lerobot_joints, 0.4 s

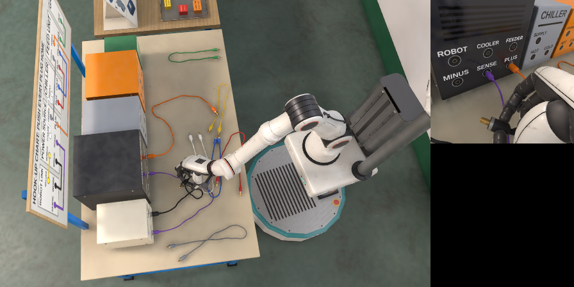R joints 2 30 121 72 -27 7, 680 -72 72, 39 21 -90, 44 -90 -2, 4, tips 25 47 155, 26 82 157, 9 64 89, -15 61 80, -31 59 72. Torso joints 584. Base. Camera 744 395 1683, -15 -35 -93, -94 33 3
{"j1.pos": 1.7, "j2.pos": 30.2, "j3.pos": 121.0, "j4.pos": 72.2, "j5.pos": -27.0, "j6.pos": 7.3, "grip.pos": 3, "thumb_x.pos": 24.8, "thumb_y.pos": 47.2, "thumb_z.pos": 154.5, "index_x.pos": 26.2, "index_y.pos": 82.1, "index_z.pos": 157.1, "middle_x.pos": 9.3, "middle_y.pos": 63.6, "middle_z.pos": 89.3, "ring_x.pos": -14.6, "ring_y.pos": 60.8, "ring_z.pos": 79.7, "little_x.pos": -31.1, "little_y.pos": 59.1, "little_z.pos": 72.2, "t1.pos": 584.4, "forward.pos": 0.0, "left.pos": 0.0, "turn_left.pos": 0.0}

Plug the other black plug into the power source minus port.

{"j1.pos": -5.8, "j2.pos": 39.4, "j3.pos": 107.7, "j4.pos": 110.9, "j5.pos": -45.0, "j6.pos": 2.5, "grip.pos": 0, "thumb_x.pos": 27.8, "thumb_y.pos": 63.9, "thumb_z.pos": 147.3, "index_x.pos": 28.6, "index_y.pos": 66.7, "index_z.pos": 149.3, "middle_x.pos": 9.3, "middle_y.pos": 62.9, "middle_z.pos": 90.0, "ring_x.pos": -14.5, "ring_y.pos": 60.4, "ring_z.pos": 79.7, "little_x.pos": -30.3, "little_y.pos": 58.7, "little_z.pos": 72.5, "t1.pos": 584.4, "forward.pos": 0.0, "left.pos": 0.1, "turn_left.pos": 0.0}
